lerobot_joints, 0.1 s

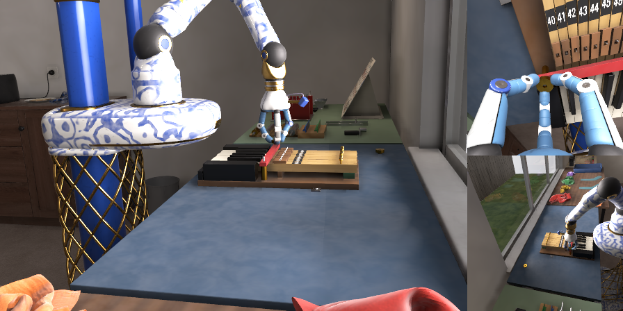R joints -61 48 -49 130 71 37 92, 385 114 849, 0 1 -100, -70 -71 -1, 21, tips 0 -19 145, 16 9 145, -17 9 145. Torso joints 586. Base. Camera 604 -1296 1137, -24 94 -23, 97 23 -5
{"j1.pos": -61.2, "j2.pos": 48.0, "j3.pos": -48.7, "j4.pos": 129.7, "j5.pos": 71.0, "j6.pos": 36.9, "j7.pos": 91.7, "grip.pos": 15, "thumb_x.pos": 0.0, "thumb_y.pos": -18.8, "thumb_z.pos": 145.5, "index_x.pos": 15.7, "index_y.pos": 9.0, "index_z.pos": 145.5, "middle_x.pos": -17.1, "middle_y.pos": 8.8, "middle_z.pos": 145.3, "t1.pos": 585.7, "forward.pos": 0.0, "left.pos": 0.0, "turn_left.pos": 0.0}

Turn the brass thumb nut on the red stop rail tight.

{"j1.pos": -63.7, "j2.pos": 50.3, "j3.pos": -52.0, "j4.pos": 129.7, "j5.pos": 73.4, "j6.pos": 40.1, "j7.pos": 120.2, "grip.pos": 5, "thumb_x.pos": 0.0, "thumb_y.pos": -16.8, "thumb_z.pos": 144.5, "index_x.pos": 11.7, "index_y.pos": 8.0, "index_z.pos": 143.5, "middle_x.pos": -13.1, "middle_y.pos": 6.8, "middle_z.pos": 143.3, "t1.pos": 585.9, "forward.pos": -0.1, "left.pos": 0.0, "turn_left.pos": 0.0}
